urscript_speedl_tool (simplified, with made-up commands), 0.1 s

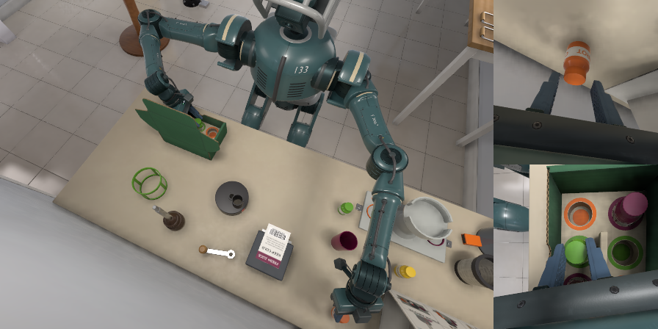R -186 761 533, 49 87 -10, -20 1 -98, 28. L 291 761 -124, 2 87 -50, 100 0 4, 44. Base. Camera 1612, 1 91 41, 100 -1 0

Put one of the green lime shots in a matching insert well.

right: speedl(in_tool([0.000, 0.000, 0.000, 0.00, 0.00, 0.00]), a=5)
right: rq_move(199)
left: speedl(in_tool([0.005, -0.005, 0.046, 0.00, 0.00, 0.00]), a=5)
left: rq_move(153)
set_base([0.000, 0.000, 0.00])
